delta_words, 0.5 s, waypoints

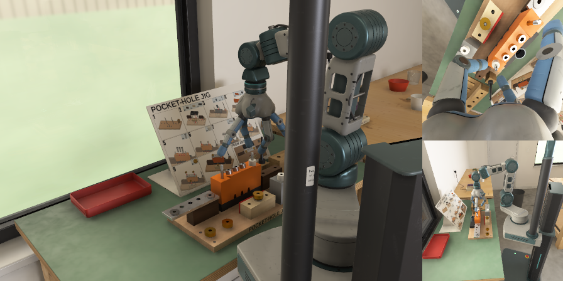R 110 450 1067, 0 100 0, -53 0 84, 34, tips 0 -27 157, 117 0 144, 0 27 158, -117 0 144. Base. Camera 609, -1 37 93, 100 4 0

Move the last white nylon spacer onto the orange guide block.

R right 68 down 31 near 44 ccw 22 open 1t500500500i507500494m500500500r494500495 B500500500
